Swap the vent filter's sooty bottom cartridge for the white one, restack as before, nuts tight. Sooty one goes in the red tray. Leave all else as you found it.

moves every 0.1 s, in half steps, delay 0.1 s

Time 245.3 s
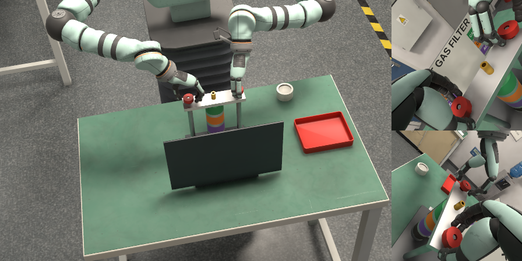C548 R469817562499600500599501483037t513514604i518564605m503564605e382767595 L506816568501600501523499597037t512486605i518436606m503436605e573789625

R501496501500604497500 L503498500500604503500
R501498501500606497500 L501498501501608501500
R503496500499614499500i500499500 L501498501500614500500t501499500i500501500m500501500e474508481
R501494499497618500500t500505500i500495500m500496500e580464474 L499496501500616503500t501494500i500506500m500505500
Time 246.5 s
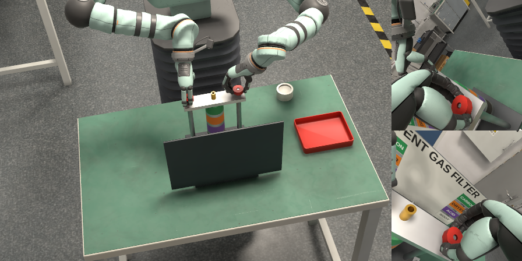C548 R470817562500600501502501400023t514522604i518557605m503559605e399752590 L507817568501600500600499495024t511478604i518442605m504442604e567789621

R496496504500380500500t500518495i500487497m500493499 L497496503499380501500t504484495i499512497m500504499
R496496502499384499500t499517495i500486496 L497496503499384501500t504483495e530498523
R497496500500390497500m501493498 L497496503499394501500t504481495i499514496m500506499
R497496497501392499500t499514496i499489497m501494498e485540505 L496496502499396501500
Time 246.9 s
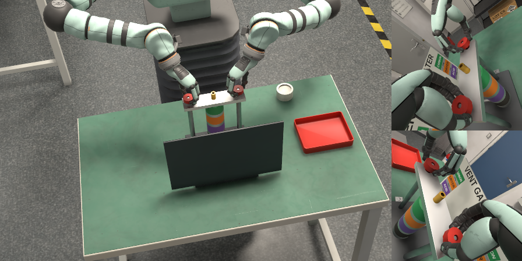C548 R469816562499600500578501437022t514523604i519556605m503559605e382759595 L506817568501600500568499574023t512478604i518442605m504442604e577791629

R497496497501388499500t499511497i499492498m501496499e508564494 L496496502500388500500
R499496499500384497500t498509497i499494498m500497499 L496496502500382500500t504483495i499513497
R499496499501382496500t497508498i499495499 L497496500500382500500t504486496i499511497m500504498
R500496500501384499500t498505499i499497499m500499500 L497496500499388499500t502491498i499507498m500503499
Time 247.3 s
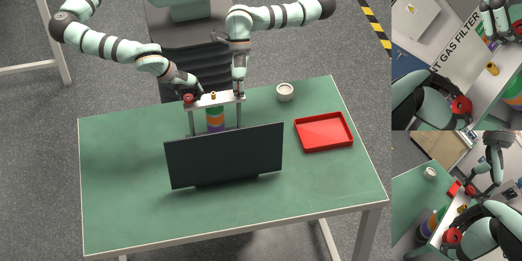C548 R469816562499600499599501516023t514522604i518556605m503558605e383769594 L506816568499600501489499599023t512478604i518442605m503443605e573786623

R503496500501396499500t500501500i500499500m501500500 L497496500499400499500t500498500i500501500m500501500
R503496500501434499500t500499500i500501500m500501500 L500494500499436499500t500501500i500499500m500499500e454428467
R504496501500506500500m500502500 L499494501500506497500i500498500m500498500
R503496503500568500500t499499500i500502500m500503500 L499496504501568499500t502501500i500497500m500497500
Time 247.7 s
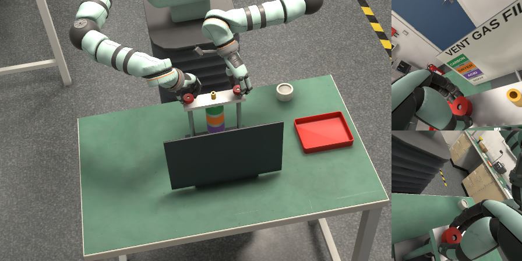C548 R469816562500600500574500568026t516520604i518558605m504559605e398773590 L506816567499600499437500578027t510481605i518441605m503442605e561772614

R502496504499600499500t499498500i500502500m500503500 L500498506501602499500t502501500i500497500m500497500
R502496504499612499500t499495500i500505500m500504500e426468526 L503498506500614500500t501505500i500496500m501495500e564572555
R500496503499614499500t498495500i500505500 L503496503500616500500
R501496501499614499500 L503496503499614501500t500503500m500498500
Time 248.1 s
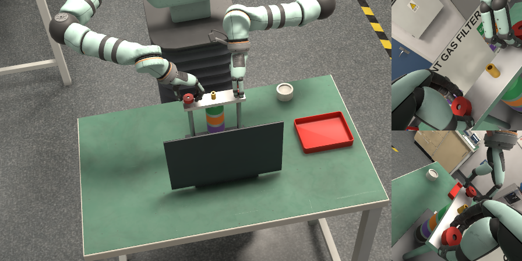C548 R469817562499600500600501498033t514516604i518562605m503563605e384769594 L506816568500600501508499600034t512484605i518437605m504437605e572785623

R501496501500610497500t499499500i499501500 L501498501499610501500
R501498501501608499500 L503498500499610501500
R500498500500612500500 L503498500500612500500
R501496499499616499500 L500498500500616500500e464508474
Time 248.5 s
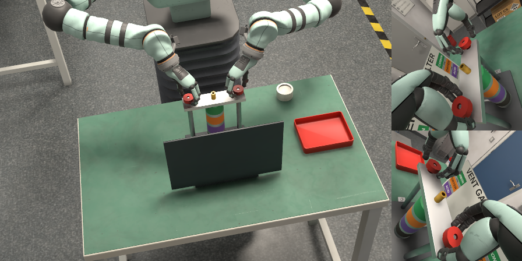C548 R469817562499600501566501425037t513514604i518564605m503564605e381759595 L506816568501600500579499561037t512486605i518436605m503436605e578789629

R501494499497618500500 L499496501499618501500
R500496500499618501500t500503500i500497500m500498500 L497496503500616503500t500496500i500503500m500502500
R500496500497606503500t500505500i500495500m500495500 L500496503500606500500t500494500i500505500m500505500
R499494501497588503500t500505500i500495500 L500496503499588499500i500505500
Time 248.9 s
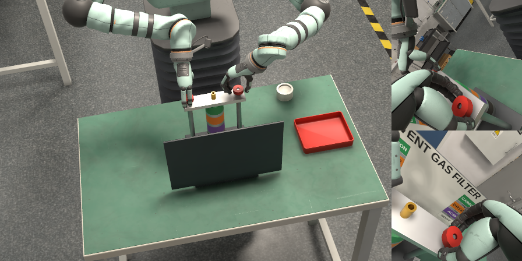C548 R469817562501600501486501401034t513516604i517562605m503563605e398752590 L506816568500600500598500478034t512484605i518437605m503437605e568788621

R497494503499552501500t500505500i500496500m500495500 L499496504499550499500t500496500i500505500m500505500
R499496504499520501500t500502500m500501500 Li500502500m500499500
R499496504t500508498i500494498m500499499 L499496504500502500500t501492498i500506498m500501499
R500496503501500501500t501516495i500490497m500496498 Lt502484495i499510497m500503498
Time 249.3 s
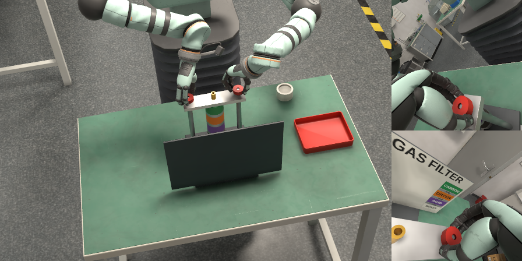C548 R469816562500600499455499411027t513520605i518559606m503560605e410746590 L506816568500600500586500449027t512480605i518440606m503440605e560784616

Rt501518494i500487496m500495498 Lt501486496i499508498m500503499
Rt501518494i499486496m500494498 Lt501493498i500505499m500501500
Rt502518495m500494499 Lt501492498i500506499
Lt501489497i500508498m500502499
Lt501488497
L499494504t501487497i500510498m500504500
